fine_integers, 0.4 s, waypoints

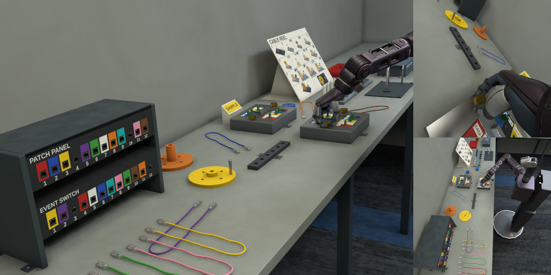R 466 -126 56, 0 1 -100, 81 58 1, 16, tips 10 23 104, 21 49 105, 9 54 105, -9 34 48, -18 34 43. Base. Camera -289 1180 529, 67 -67 -32, -72 -69 -8
46633,-12560,5636,-14301,-27912,-133,1620,1017,2299,10396,2080,4918,10467,877,5440,10540,-859,3446,4770,-1797,3437,4310,0,0,0

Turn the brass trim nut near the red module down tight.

46543,-12658,5595,-18782,-25108,-65,92,2089,5208,9092,1706,3596,9929,399,3558,9642,-878,3463,4756,-1764,3439,4297,13,2,-2
